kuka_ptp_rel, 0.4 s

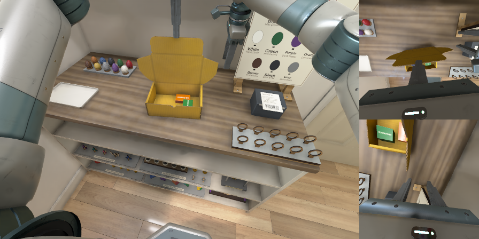R joints 100 4 -90 46 91 -89 -56, 811 -35 182, 17 2 -99, 98 13 17, 53. L joints 111 19 -90 57 103 -105 48, 733 169 306, 1 0 -100, 14 -99 0, 0. Torso joints 585. Base. Head 13 48. Camera 131 18 528, 65 15 -75, 22 -97 0

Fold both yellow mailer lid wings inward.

R: PTP_REL {A1 -0.02, A2 -0.21, A3 0.01, A4 -0.55, A5 0.03, A6 -0.04, A7 -0.34}
L: PTP_REL {A1 -0.41, A2 4.72, A3 -0.74, A4 12.86, A5 1.85, A6 2.91, A7 7.89}
L: GRIP(0.3)
SET_torso({t1 -0.9})
